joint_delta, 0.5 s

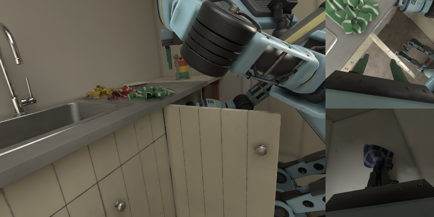R joints 79 -3 -36 57 -2 -60 37, 739 -61 610, 67 1 -74, 0 -100 -1, 8. L joints 156 62 -80 108 -61 103 172, 448 288 1047, 14 -23 -96, -88 -47 -1, 61. Torso joints 255. Base. Camera 144 841 1064, 57 -78 -26, -82 -56 -12

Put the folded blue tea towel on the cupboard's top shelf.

R500499500500499500501497 L500501500500500500500500 B521505500
